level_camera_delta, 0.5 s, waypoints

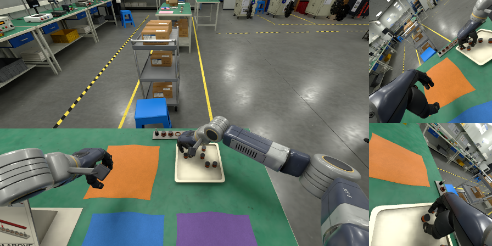R 8 577 425, 0 100 0, -79 0 61, 15, tips 15 26 124, 15 68 126, 7 44 74, -10 40 66, -21 39 60. L -240 439 241, 0 100 0, 0 0 -100, 42, tips 15 -18 125, 23 -75 125, 6 -75 125, -10 -40 66, -21 -39 60. Base. Head 0 43. Camera 611, 0 68 73, 100 0 0

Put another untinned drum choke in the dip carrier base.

R500511500500500500501t500500500i499500500m500500499r500500500l500500500 L500500500500500500499t500500500i500500500m500500500r500500500l500500500 B500500500 E501500
